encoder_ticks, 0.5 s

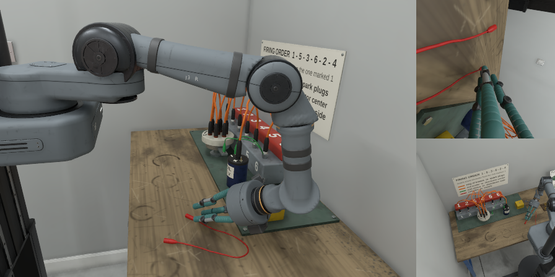R joints 21 -2 91 78 7 79 14, 394 19 39, -53 65 -54, -84 -34 42, 24. Torso joints 942. Base. Camera 237 -613 515, 24 90 -37, 97 -25 3
2283,2029,3081,2941,2123,2943,2207,24,942,0,0,2048

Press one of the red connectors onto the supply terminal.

2265,2032,3106,2972,2172,2881,2199,24,942,0,0,2048
